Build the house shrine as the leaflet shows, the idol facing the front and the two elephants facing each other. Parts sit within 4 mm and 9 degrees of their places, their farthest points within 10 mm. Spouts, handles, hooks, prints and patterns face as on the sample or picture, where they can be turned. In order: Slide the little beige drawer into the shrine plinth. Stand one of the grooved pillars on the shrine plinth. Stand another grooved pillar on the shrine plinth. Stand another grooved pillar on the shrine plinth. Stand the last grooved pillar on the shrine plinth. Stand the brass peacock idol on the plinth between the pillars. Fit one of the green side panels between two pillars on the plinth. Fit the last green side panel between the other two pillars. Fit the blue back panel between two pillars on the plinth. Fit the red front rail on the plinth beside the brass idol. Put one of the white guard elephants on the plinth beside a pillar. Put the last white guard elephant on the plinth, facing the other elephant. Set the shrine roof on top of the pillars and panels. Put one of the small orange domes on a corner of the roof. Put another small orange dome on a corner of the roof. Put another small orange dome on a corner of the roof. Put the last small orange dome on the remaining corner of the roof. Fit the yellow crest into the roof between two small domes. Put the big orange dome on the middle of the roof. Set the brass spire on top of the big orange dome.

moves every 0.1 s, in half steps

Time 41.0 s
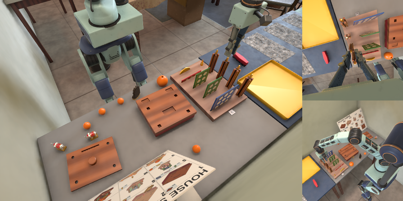C554 R580613391501600499416500446019e505504418

R504512507502500500500
hold
R500504500
hold
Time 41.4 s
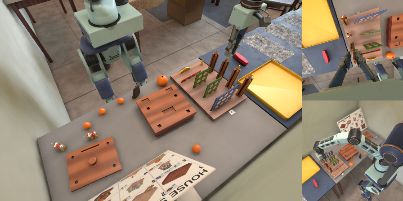C554 R581615392500600500416500446019e506505418

hold
R500512500
R500526500
R500534500
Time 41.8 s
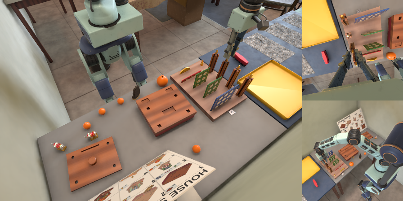C554 R581618392500600500416500446019e507506417

R500534500
R500526500
R500516500
R500506500
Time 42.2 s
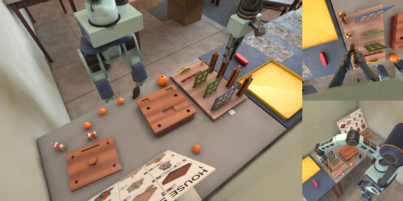C554 R581623392500600500416500446019e509508417

hold
R500500500500500500482
hold
hold
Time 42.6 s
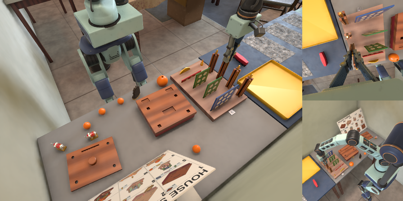C554 R581624392500600500416500446009e509508417

hold
hold
hold
hold
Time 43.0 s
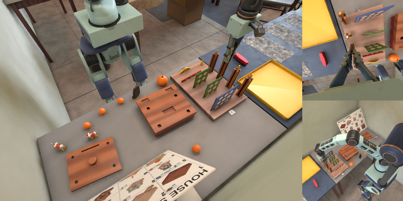C554 R581624392500600500416500446008e509508417

hold
R500484500
R500468500
R500458500
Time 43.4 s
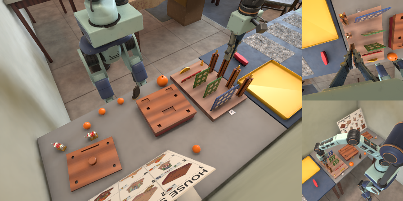C554 R581619392501600500416500446008e508507417

R500462500
R500472500
R502480500
hold
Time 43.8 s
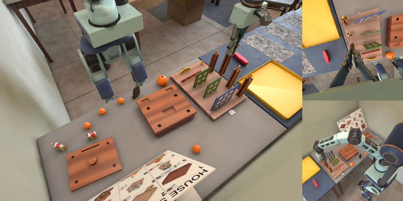C554 R581613392501600500416500446008e506504418

R500498500
hold
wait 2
B497497500
B494495500
